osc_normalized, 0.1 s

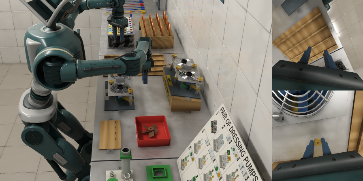R 461 81 41, 1 -2 -100, -2 100 -2, 25. L 347 352 176, 0 1 -100, -66 75 1, 42. Base. Camera 223 -1543 942, 10 86 -51, 99 -12 0

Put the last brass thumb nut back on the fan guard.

[-0.012, -0.006, 0.133, -0.003, 0.007, 0.195, 0.99, 0.000, 0.000, 0.000, 0.000, 0.000, 0.000, 0.24, 0.000, 0.000, 0.000]
